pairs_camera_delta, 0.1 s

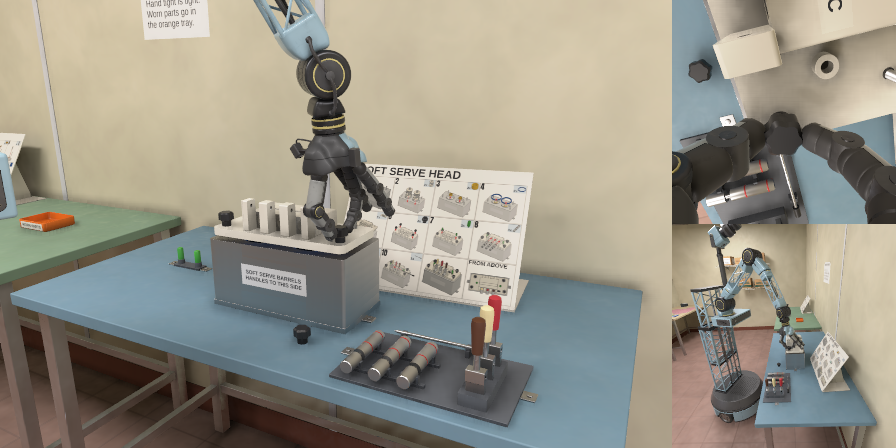R 7 2 1048, 10 93 34, 71 -31 64, 23, tips 0 -24 176, 30 109 170, 0 22 178, -30 109 169. Base. Camera 486, -3 -96 -26

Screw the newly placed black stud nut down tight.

position x=+0 y=-1 z=+0 rotation rx=+0.1 ry=+6.2 rz=+1.6 grip=-15 thumb thumb_x=+0 thumb_y=+21 thumb_z=-8 index index_x=+0 index_y=+1 index_z=+0 middle middle_x=+0 middle_y=-31 middle_z=-14 ring ring_x=+0 ring_y=-5 ring_z=+4 | base forward=+0 left=+0 turn_left=+0.0
